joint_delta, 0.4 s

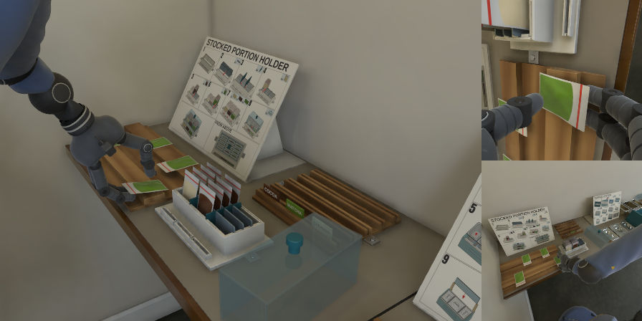R joints 145 17 -109 134 -65 7 23, 588 28 45, 53 3 -85, -85 -4 -53, 44, tips 0 -34 177, 15 33 178, -15 33 178. Torso joints 279. Base. Camera 343 -853 518, 45 78 -44, 86 -50 -1

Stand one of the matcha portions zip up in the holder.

R504492503517495481522484t500508500i500491500m500488500 B500500500
